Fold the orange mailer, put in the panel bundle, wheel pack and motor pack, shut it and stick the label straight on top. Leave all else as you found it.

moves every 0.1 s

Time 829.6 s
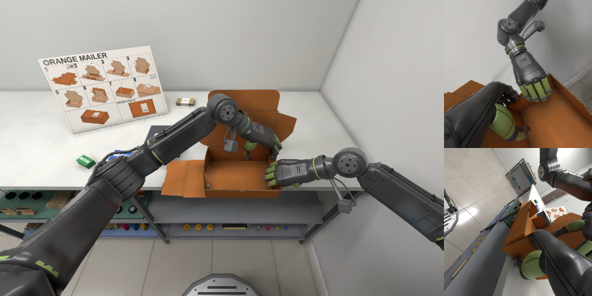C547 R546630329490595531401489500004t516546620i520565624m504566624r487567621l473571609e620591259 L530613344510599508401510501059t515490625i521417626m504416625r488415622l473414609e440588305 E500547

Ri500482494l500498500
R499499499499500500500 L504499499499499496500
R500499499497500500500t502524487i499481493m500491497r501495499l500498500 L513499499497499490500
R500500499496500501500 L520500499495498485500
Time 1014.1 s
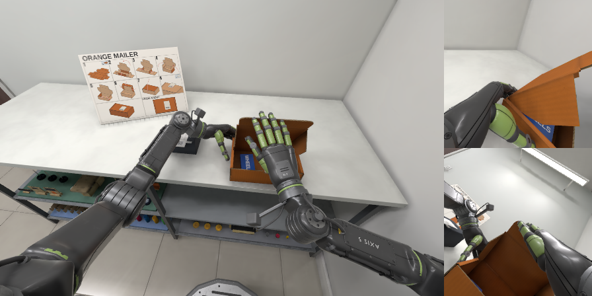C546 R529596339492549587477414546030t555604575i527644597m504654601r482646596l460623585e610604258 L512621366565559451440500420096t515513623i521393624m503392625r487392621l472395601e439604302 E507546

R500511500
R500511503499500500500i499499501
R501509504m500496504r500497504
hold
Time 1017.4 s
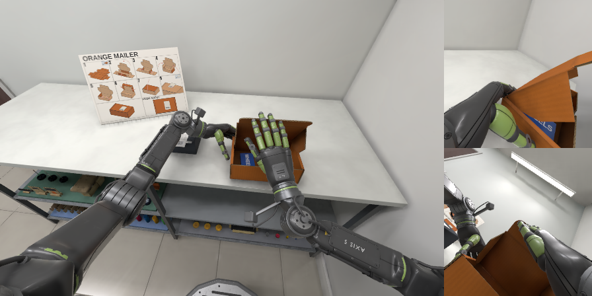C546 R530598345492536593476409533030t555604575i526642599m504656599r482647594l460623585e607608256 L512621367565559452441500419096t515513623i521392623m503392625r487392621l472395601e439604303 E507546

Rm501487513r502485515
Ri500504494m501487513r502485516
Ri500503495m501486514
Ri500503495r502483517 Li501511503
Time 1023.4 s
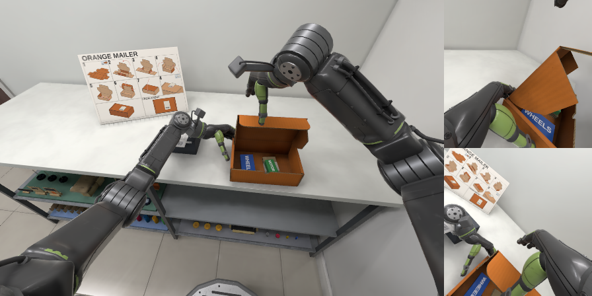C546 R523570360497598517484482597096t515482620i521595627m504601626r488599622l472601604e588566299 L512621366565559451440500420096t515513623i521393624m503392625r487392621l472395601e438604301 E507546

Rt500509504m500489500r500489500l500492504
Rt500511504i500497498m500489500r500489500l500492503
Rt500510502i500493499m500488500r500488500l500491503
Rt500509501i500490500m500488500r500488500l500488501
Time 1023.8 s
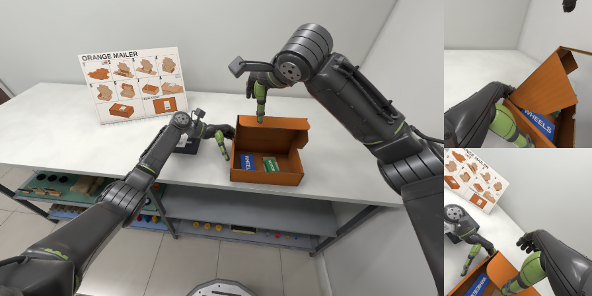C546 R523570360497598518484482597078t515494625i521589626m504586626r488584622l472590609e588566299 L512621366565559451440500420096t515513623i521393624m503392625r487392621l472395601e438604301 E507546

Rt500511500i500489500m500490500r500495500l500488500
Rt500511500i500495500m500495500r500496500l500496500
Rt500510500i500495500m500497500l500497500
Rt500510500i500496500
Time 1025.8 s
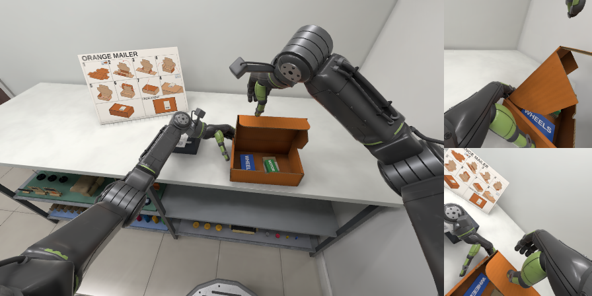C546 R524570360497598518484482597043t515517625i521575625m504576625r488576622l472578609e588566299 L512621366565559451440500420096t515513623i521393624m503392625r487392621l472395601e438604301 E507546

R501500500
hold
R500501499
R500502499
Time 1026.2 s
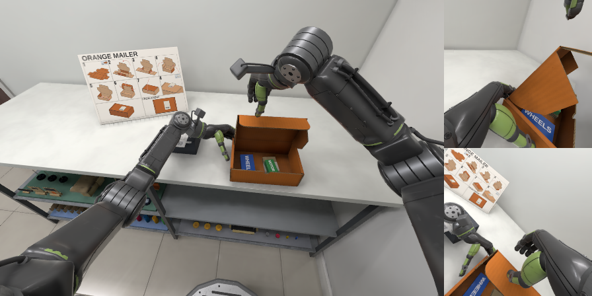C546 R524571360497598517484482597043t515517625i521575625m504576625r488576622l472578609e588567298 L512621366565559451440500420096t515513623i521393624m503392625r487392621l472395601e438604301 E507546

R500503499
R500503499
R500504498
R500504498
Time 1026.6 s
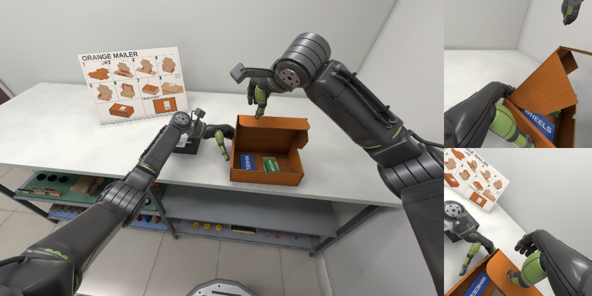C546 R524573360497598518484482597043t515517625i521575625m504576625r488576622l472578609e588568298 L512621366565559451440500420096t515513623i521393624m503392625r487392621l472395601e438604301 E507546

R500503499
R500503499
hold
hold
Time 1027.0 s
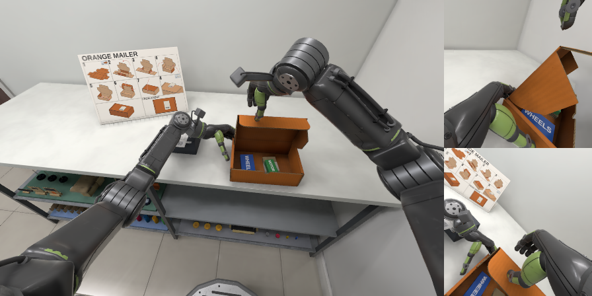C546 R524574360497598518484482597043t515517625i521575625m504576625r488576622l472578609e589569298 L512621366565559451440500420096t515513623i521393624m503392625r487392621l472395601e438604301 E507546

hold
hold
hold
R500498499
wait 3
R499504497 L500498498
R499509495 L500498497500499500500
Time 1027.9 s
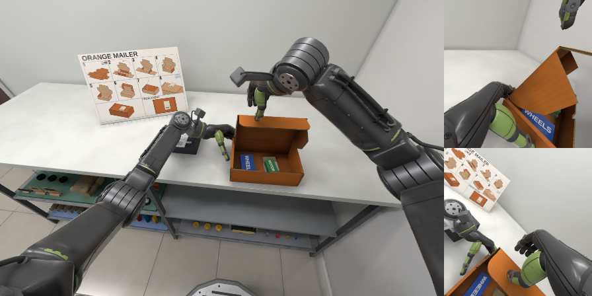C546 R524574360497598518484482597043t515517625i521575625m504576625r488576622l472578609e589569298 L512621366565559451440500420096t515513623i521393624m503392625r487392621l472395601e438604301 E507546

R500512491
R499514487 L500499498
R499516485 L500499497
R499517486499500500500 L500499497
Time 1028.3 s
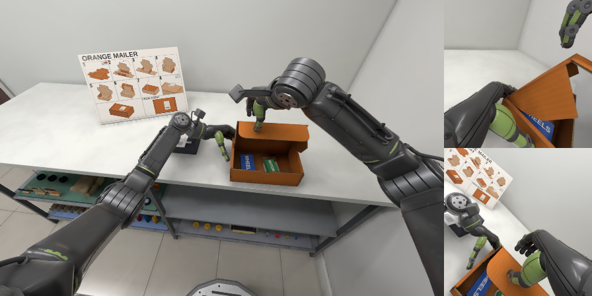C546 R524581356497598518484482597043t515517625i521575625m504576625r488576622l472578609e591574295 L512621365565559452441500419096t515513623i521392623m503392625r487392621l472395601e438605300 E507546

R500518492t499501500 L501499497500499500500
R500518498498500500500 L501499497
R500512500
Li500503501
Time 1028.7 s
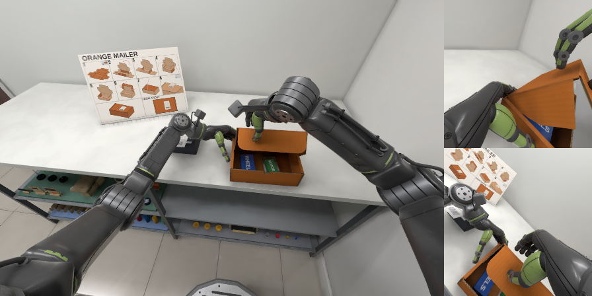C546 R523588354497599515484485598043t515518625i521575625m504576625r488576622l472578609e592578294 L512621365566559453442500419096t515513623i521391623m503392625r487392621l472395601e437606300 E507546

hold
L500499498
R500501499 Li501503501
R499510495499500500500 Li501504501
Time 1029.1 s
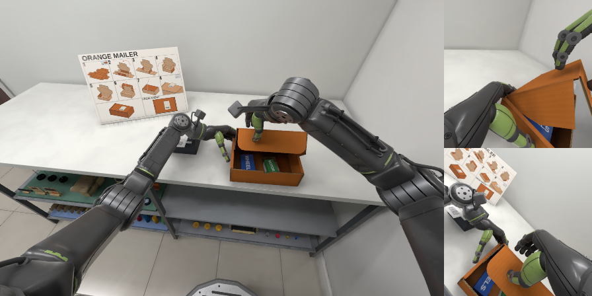C546 R523589354497599515484485598043t515517625i521575625m504576625r488576622l472578609e592578294 L512621365566559453442500419096t515513623i521391623m503392625r487392621l472395601e437606300 E507546

R499521491t499502499
R499527492502500500500
R500527495507500501500e511518486 Li500505502
R501525496512500502500t500503500
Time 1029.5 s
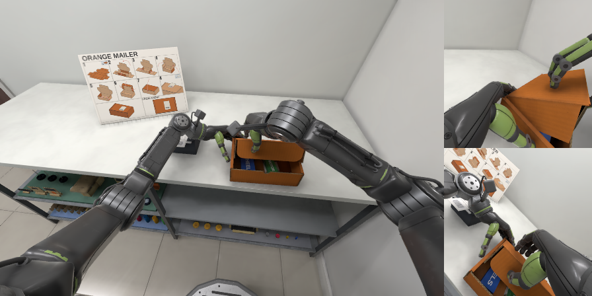C546 R523597351497599517484483597044t515516624i521575625m504576625r488576622l472578609e594584290 L512621365566559453442500419096t515513623i521391623m503392625r487392621l472395601e437606300 E507546

R501522494514500502500
R500520490513500502500t500505500i500497500m500499500r500494500l500494500 Li501506502
R499516489510500502500t500511499i500494499m500497499
R499510493t501514498i500492499
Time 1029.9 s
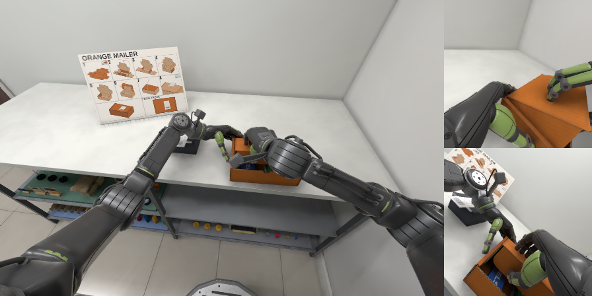C546 R523606349494593536485463592045t515516624i521576625m504576625r488572622l472573609e598592282 L512621365566559453442500419096t515513623i521392623m503392625r487392621l472395601e437606300 E507546

R499505496501500500500t500507499i500495499 Li501506502
hold
hold
Rm500497500
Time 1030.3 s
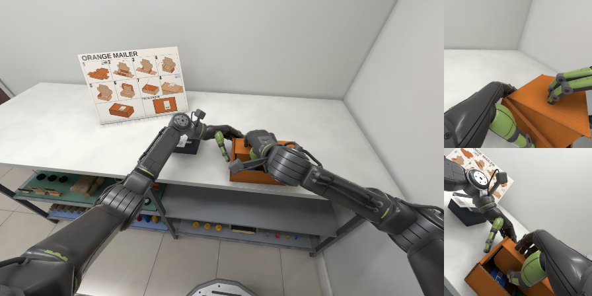C546 R523607348494592538485462591044t515517624i521576625m504576625r488571622l472572609e599593281 L512621365566559453442500419096t515513623i521393623m503392625r487392621l472395601e437606300 E507546

Rt500505500 Li500505502
R500503496500501500500t500502500i500498500m500499500
R500505492501503500500t500500499i500501500m500501500
R500505491499503500500t500498500i500502500m500502500r500503500l500503500
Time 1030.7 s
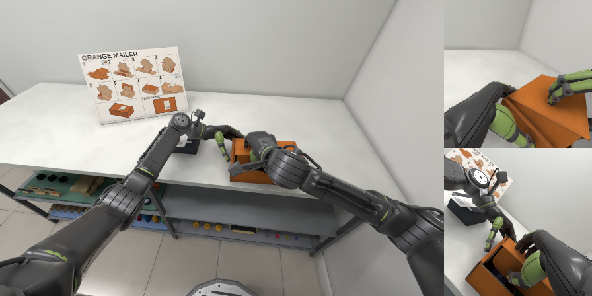C546 R523608347494592539487461591049t515514624i521578625m504578625r488572622l472572609e598595280 L512621365566559453442500419096t515513623i521394624m503392625r487392621l472395601e437606300 E507546

R500504492496501499500t500498500i500503500m500503500r500504500l500505500
R500504493494500499500t500491500i500511500m500511499r501513500l500517500 L491495504
R500504493492500499500t499488500i500514500m500514499r500522499l500519498 L479489511
R500505492490500499500i500512499m500512499r500521498 L469482511i500502501
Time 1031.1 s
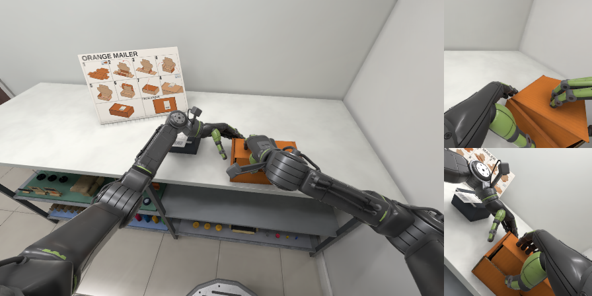C546 R523609344495594534488466593066t515507624i521588625m504588625r488583622l472586610e598595281 L509620366566559453442500419096t515513623i521397625m503392625r487392621l472395601e436604301 E507546

R499507493488500498500t500496500i500507499m501508500r500509499 L464478504i500497499
R499510494488500498500t500501500m501503500r500499500 L462475499i500496499
R499510495489500499500i500500501m501500500r500496501e498496505 L462475498
R500510497491500499500i500498501m500497501 L473482498i500498499
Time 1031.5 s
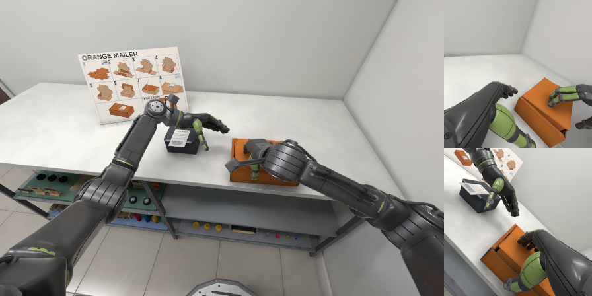C546 R523613341498598518488481597083t515501624i521598624m504600624r488595621l472594607e596593283 L494610368566559453442500419096t516513623i521395624m503392625r487392621l472395601e426601302 E507546

R499509498492500499500i500497501m500495501r500498500 L490492498
R500507498494499499500i500496500m500493501
Ri500496500m501492501 L501499499
R500505498498500500500m501491501
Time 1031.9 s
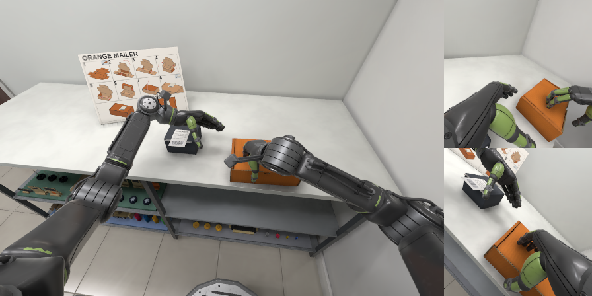C546 R523615341499599511487489599081t515501624i521595625m503600624r488593622l472594607e595592285 L489607368566559453442500419096t516513622i521393624m503392625r487392621l472395601e425600302 E507546

R500505498m501489501
Ri500498500m501488502
Rm501487502
Rm501487501
Rm501486501 Li499500500m500511500r500504501
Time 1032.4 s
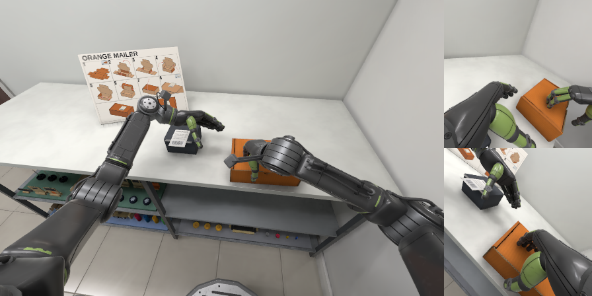C546 R523615341499599511487489599078t515501624i521592625m504598625r488593622l472594607e595592284 L489607368566559453442500419096t516514622i521393624m503392625r487392621l472395601e425600302 E507546

Rm501485501 Li497500500m501540491r500523500l501512505
Rm501485501 Lt500499500i495501500m502557469r501558482l504543504
Li495501500m502545455r502559456l507563480
Rm500486500 Lm502521465r502536452l505548457
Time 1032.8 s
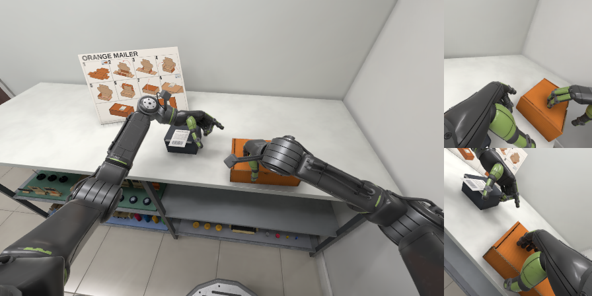C546 R523615341499599512487488598076t515501624i521592625m504593625r488593622l472594607e595592284 L489607368566559453442500419074t516512623i516394623m506454587r489457589l478454593e425600302 E507546

Lr501510469l502518459
Lm500502493l500501478
Lm500500495
Lr501499496l501500497
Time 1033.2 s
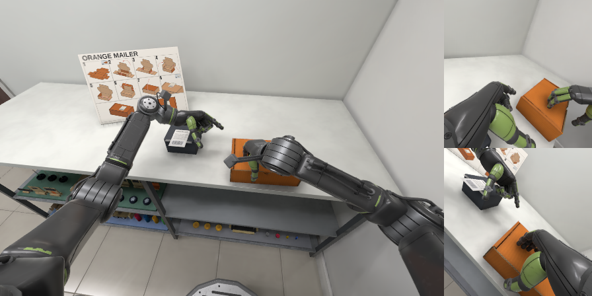C546 R523615341499599512487488598075t515501624i521592625m504592625r488593622l472594607e595592284 L489607368566559453442500419072t516512623i515394624m506456575r490461569l478461561e425600302 E507546

hold
Lr500500498
Rm500490501 Lr500500499
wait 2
R501489497 L494498493507495501500t499491502i500508502
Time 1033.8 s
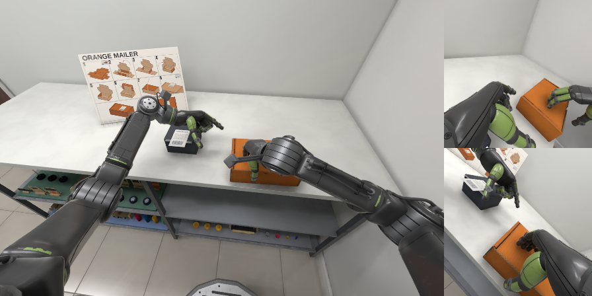C546 R523614341499599511487489599074t515501624i521592625m504590626r488593622l472594607e595592284 L489607368566559454442501418072t516512623i515394624m506456574r490460566l479461560e425600301 E507546

R503473498497499500500 L488498487513491502500t499481502i500517502
R508470502498494500500m500501500 L485498484514490502500i500516501
R514480503498489500500m500508499 L485497484515490502500t500488500i500511500
R519491505499486500500m500509499 L486497484515491502500t500488500i500511500
